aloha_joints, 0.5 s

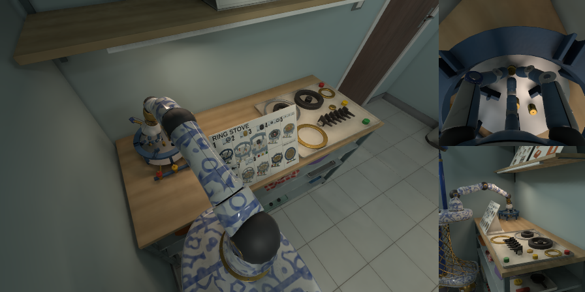R joints -9 70 -2 51 22 50 61, 719 156 850, 16 28 -95, 42 -89 -19, 13, tips 0 -16 145, 14 8 145, -9 5 144. Torso joints 581. Base. Camera 7 117 1599, 55 -28 -79, -46 -89 0
[-0.152, 1.224, -0.039, 0.883, 0.392, 0.869, 1.068, 0.09, 0.000, -0.016, 0.145, 0.014, 0.008, 0.145, -0.009, 0.005, 0.144, 0.581, 0.000, 0.000, 0.000]

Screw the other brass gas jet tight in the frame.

[-0.134, 1.193, -0.013, 0.920, 0.401, 0.850, 1.015, 0.13, 0.000, -0.018, 0.147, 0.014, 0.008, 0.146, -0.016, 0.009, 0.146, 0.581, 0.000, 0.000, 0.000]
